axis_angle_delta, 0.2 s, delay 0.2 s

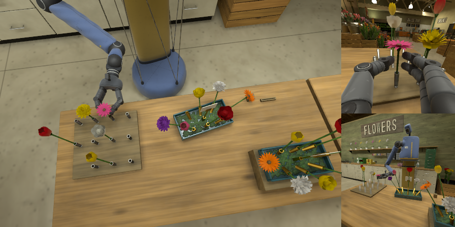R 637 -402 903, 93 -36 -5, -36 -93 0, 17, tips 0 -21 177, 15 19 178, -15 19 178. Base. Camera 1036 -212 1711, -33 10 -94, 32 95 -1

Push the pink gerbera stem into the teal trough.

position: 0.5 -0.2 0.0; rotation: -0.71 0.70 -0.05 0.2; gripper: 1.5; thumb: 0.0 0.3 0.0; index: 0.0 -0.2 0.0; middle: 0.0 -0.2 0.0
